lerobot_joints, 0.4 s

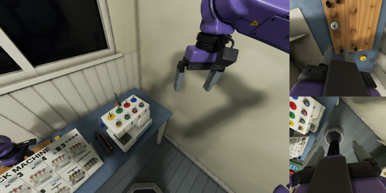R joints 152 41 69 98 7 -134 105, 389 -170 1267, 0 0 -100, 0 -100 0, 94. L joints 144 53 -39 86 -2 -41 71, 313 657 809, 0 -1 -100, 93 37 0, 36. Torso joints 744. Base. Camera 133 -2 1466, 73 -2 -68, -3 -100 0
{"right_j1.pos": 151.8, "right_j2.pos": 41.3, "right_j3.pos": 69.0, "right_j4.pos": 98.0, "right_j5.pos": 7.4, "right_j6.pos": -134.4, "right_j7.pos": 104.8, "right_grip.pos": 100, "left_j1.pos": 144.2, "left_j2.pos": 52.8, "left_j3.pos": -39.3, "left_j4.pos": 85.7, "left_j5.pos": -2.0, "left_j6.pos": -40.5, "left_j7.pos": 70.6, "left_grip.pos": 39, "t1.pos": 744.3, "forward.pos": 0.0, "left.pos": 0.0, "turn_left.pos": 0.0}

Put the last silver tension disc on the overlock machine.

{"right_j1.pos": 151.7, "right_j2.pos": 41.4, "right_j3.pos": 68.9, "right_j4.pos": 98.1, "right_j5.pos": 7.3, "right_j6.pos": -134.4, "right_j7.pos": 104.8, "right_grip.pos": 100, "left_j1.pos": 141.7, "left_j2.pos": 62.4, "left_j3.pos": -40.5, "left_j4.pos": 76.1, "left_j5.pos": -1.4, "left_j6.pos": -41.7, "left_j7.pos": 66.7, "left_grip.pos": 39, "t1.pos": 744.4, "forward.pos": 0.0, "left.pos": 0.0, "turn_left.pos": 0.0}
